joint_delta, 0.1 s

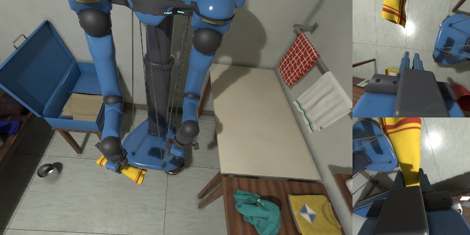R joints -19 11 103 0 -114 -59, 465 -79 377, 0 0 -100, 98 -21 0, 38. L joints -1 -11 130 20 -103 -84, 399 133 409, 24 -34 -91, -97 1 -26, 14. Torso joints 691. Base. Camera 732 136 1215, -58 1 -81, -12 99 10

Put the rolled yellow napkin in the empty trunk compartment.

R499501499499499501496 L502500499501500498500 B500499487
